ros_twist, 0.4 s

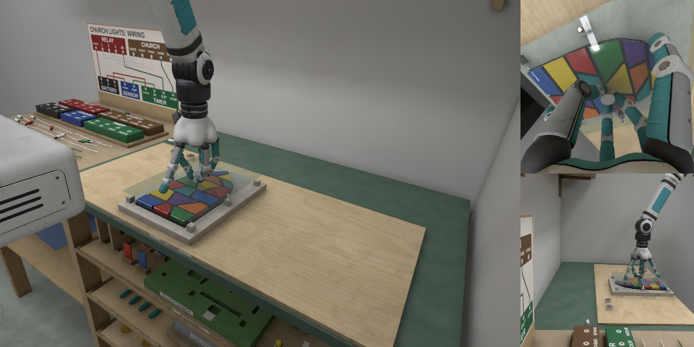R 523 91 81, 0 0 -100, 30 -95 0, 13, tips 0 -13 147, 89 -29 145, 9 13 146, -9 12 147, -97 -31 142. Base. Camera 20 -423 438, 75 49 -44, 57 -82 5

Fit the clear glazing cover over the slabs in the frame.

twist: {linear: {x: -0.001, y: 0.000, z: -0.019}, angular: {x: 0.00, y: 0.00, z: 0.00}}
gripper: {position: 0.000}
thumb: {thumb_x: 0.000, thumb_y: 0.000, thumb_z: 0.000}
index: {index_x: 0.000, index_y: 0.000, index_z: 0.000}
middle: {middle_x: 0.000, middle_y: 0.000, middle_z: 0.000}
ring: {ring_x: 0.000, ring_y: 0.000, ring_z: 0.000}
little: {little_x: 0.000, little_y: 0.000, little_z: 0.000}
cmd_vel: {linear: {x: 0.000, y: 0.000}, angular: {z: 0.000}}
